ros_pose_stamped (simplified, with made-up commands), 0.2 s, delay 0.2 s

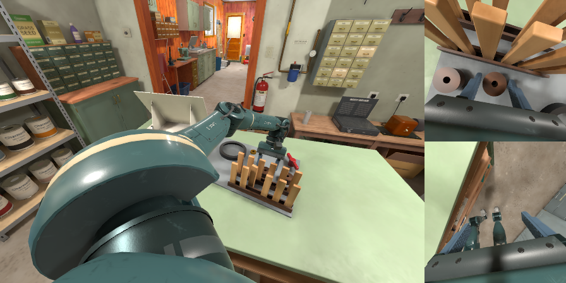R 379 -171 1079, 0 0 -100, 0 -100 0, 110. L 498 398 889, -36 -25 -90, -57 82 0, 58. Base. Head 63 35. Camera 70 78 1388, 37 72 -58, 89 -46 0
right_pose: {position: {x: 0.3793, y: -0.1712, z: 1.0788}, orientation: {x: -1.000, y: 0.000, z: 0.000, w: 0.000}}
right_gripper: {position: 0.1100}
left_pose: {position: {x: 0.4982, y: 0.3976, z: 0.8889}, orientation: {x: 0.294, y: -0.929, z: 0.066, w: 0.213}}
left_gripper: {position: 0.0576}
base: {forward: 0.0000, left: 0.0000, turn_left: 0.000}
head: {pan: 1.095, tilt: 0.618}

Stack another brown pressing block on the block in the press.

left_pose: {position: {x: 0.4982, y: 0.3976, z: 0.8885}, orientation: {x: 0.294, y: -0.930, z: 0.066, w: 0.212}}
left_gripper: {position: 0.0345}
